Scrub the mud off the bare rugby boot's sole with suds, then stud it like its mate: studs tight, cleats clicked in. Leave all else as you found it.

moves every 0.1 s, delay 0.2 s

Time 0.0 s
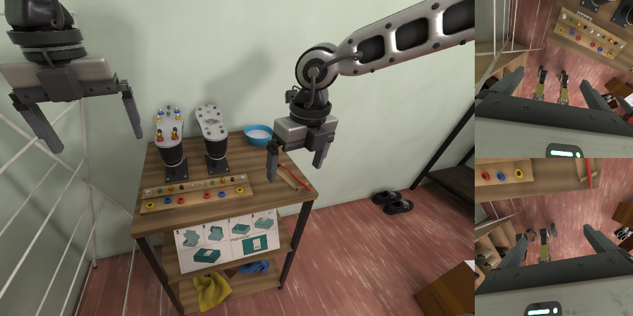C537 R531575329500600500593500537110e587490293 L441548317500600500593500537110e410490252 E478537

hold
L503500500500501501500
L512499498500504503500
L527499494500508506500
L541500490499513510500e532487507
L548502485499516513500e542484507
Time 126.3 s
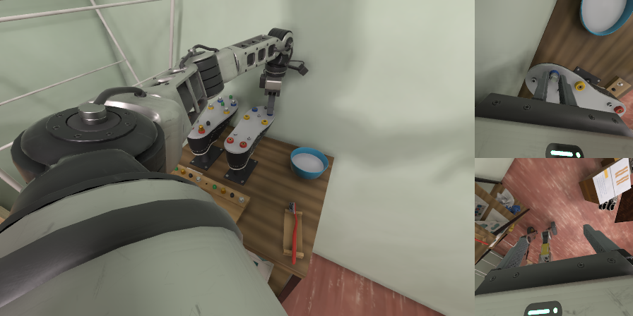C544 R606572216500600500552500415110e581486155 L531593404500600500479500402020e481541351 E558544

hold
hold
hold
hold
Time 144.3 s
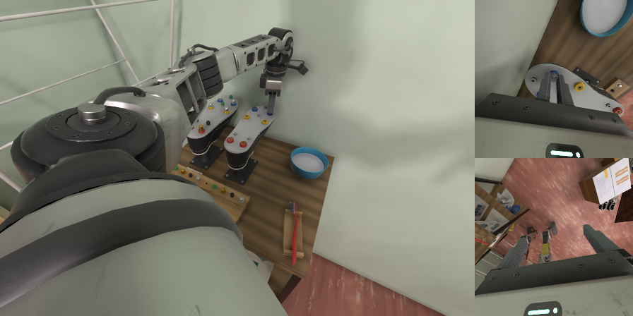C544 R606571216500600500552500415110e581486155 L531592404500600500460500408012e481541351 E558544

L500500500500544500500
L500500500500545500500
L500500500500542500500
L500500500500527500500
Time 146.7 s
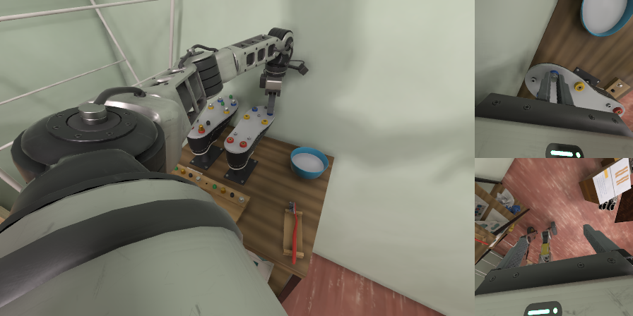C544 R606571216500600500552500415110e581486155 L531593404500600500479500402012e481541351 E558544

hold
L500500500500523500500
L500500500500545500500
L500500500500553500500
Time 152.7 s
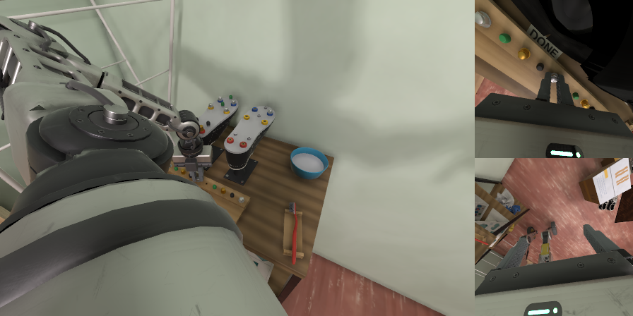C544 R606572216500600500552500415110e581486155 L468629355500600500600500500012e420525331 E558544

hold
L500494500
L500486500
L500471500
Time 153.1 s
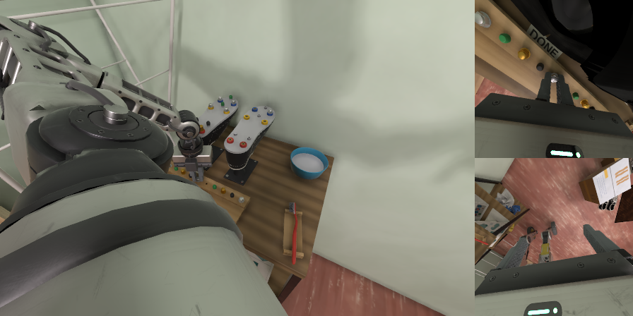C544 R606572216500600500552500415110e581486155 L468628355500600500600500500012e419525330 E558544

L501459501499499500500e486492482
L503455505499496500500e488495484
L507457508500491500500e493498490
L509466509500477500500e498500497
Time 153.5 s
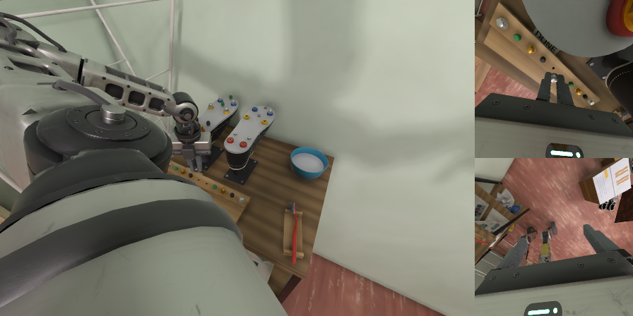C544 R606571216500600500552500415110e581486155 L469609357500600500600500504012e414522324 E558544

L508476509500463500500e502501502
L509482511500457500500e504503506
L510484512500456500500e505506508
L512486513500456500500
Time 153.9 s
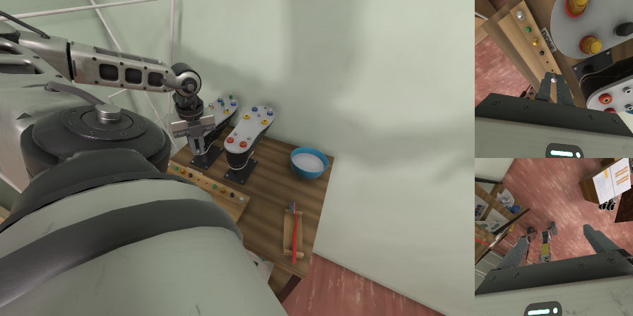C544 R606571216500600500552500415110e581486155 L472599360500600500587500549012e414522324 E558544

L512487513500456500500
L512488514500456500500
L513489515500456500500
L513490515500456500500
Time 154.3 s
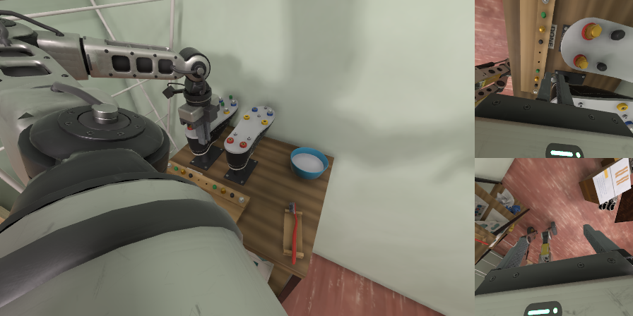C544 R606572216500600500552500415110e581486155 L477593366500600500538500592012e418524328 E558544

L513491515500456500500
L514492515500456500500
L515493516501457500500e513510513
L514494517501457500500
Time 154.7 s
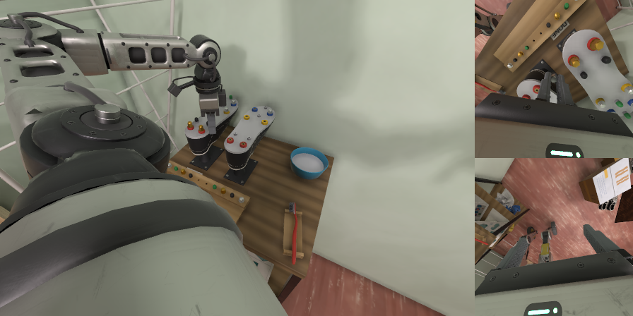C544 R606572216500600500552500415110e581486155 L484589374500600500465500594012e423526334 E558544

L514495517500456500500
L514495516500456500500
L515496516500456500500
L515496516500456500500
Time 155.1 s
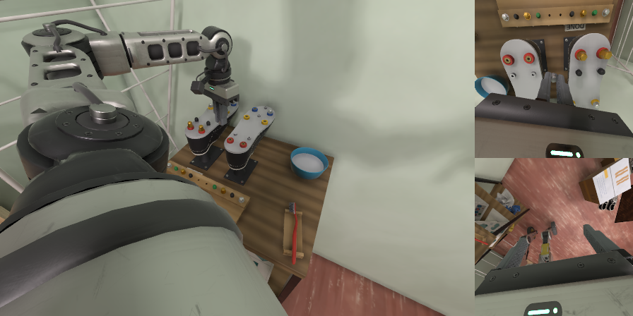C544 R606572216500600500552500415110e581486155 L490587380500600500419500559012e430530340 E558544

L515497517501456500500
L514497517501456500500
L515497517500456500500
L515498517500456500500
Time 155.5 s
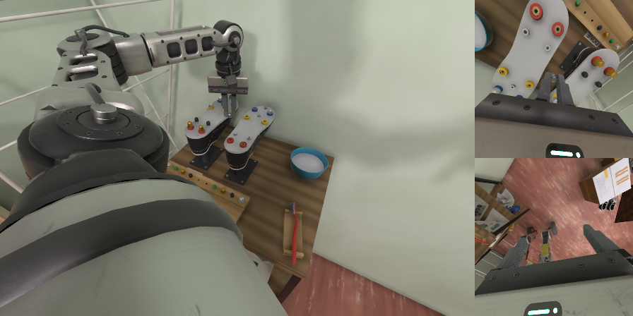C544 R606572216500600500552500415110e581486155 L496585387500600500400500495012e438533344 E558544

L515499517501456500500
L514499517500457500500
L515498517500457500500
L515499517500456500500
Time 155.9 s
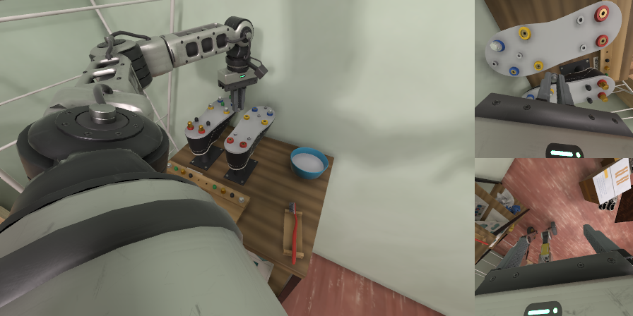C544 R606572216500600500552500415110e581486155 L504584396500600499430500429012e448536348 E558544

L515500517501456500500e524500507
L514500517501456500500
L515499517500456500500
L515500517500456500500
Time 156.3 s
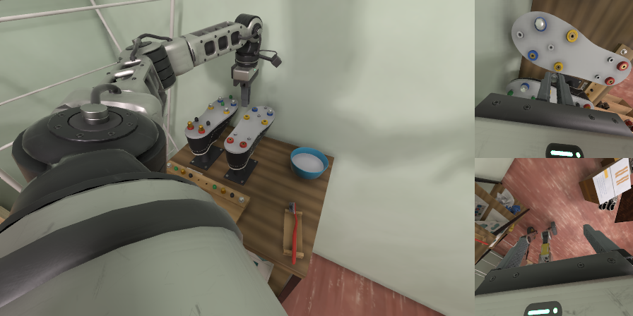C544 R606572216500600500552500415110e581486155 L510584402500600500482500402012e459537351 E558544

L515501516501458500500
L512503514501464500500
L509505511500471500500
L506503506500484500500
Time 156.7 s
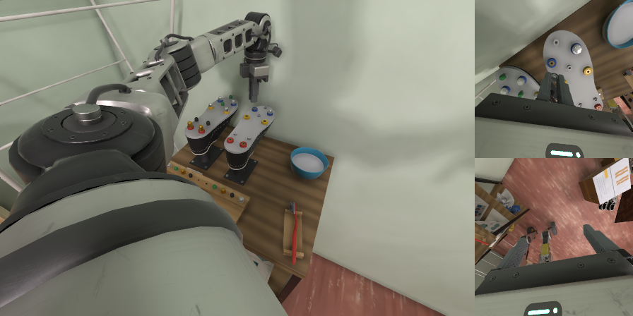C544 R606571216500600500552500415110e581486155 L516585410500600500547500412012e472537352 E558544

L502501502500495500500
hold
hold
hold
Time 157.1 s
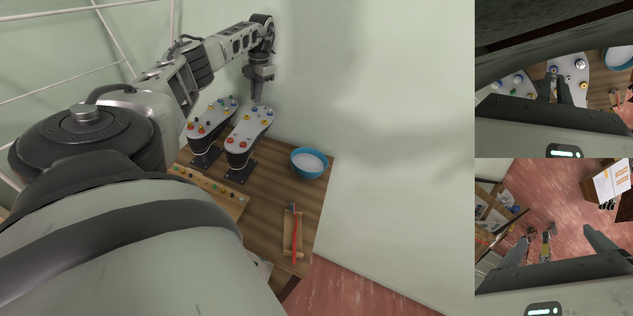C544 R606571216500600500552500415110e581486155 L517586411500600500555500417012e476537352 E558544

L500500500
hold
hold
L500506500
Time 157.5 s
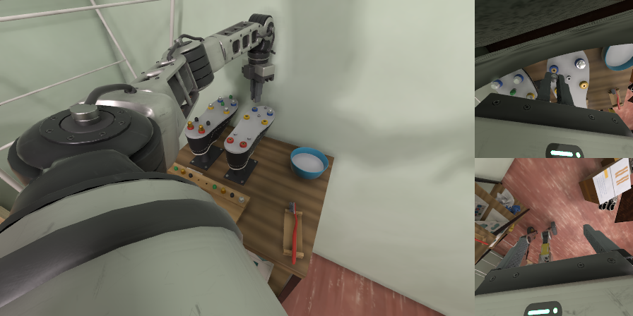C544 R606571216500600500552500415110e581486155 L517586411500600500555500417012e476537352 E558544

L501512500
L501514500
L500512500
L499508500
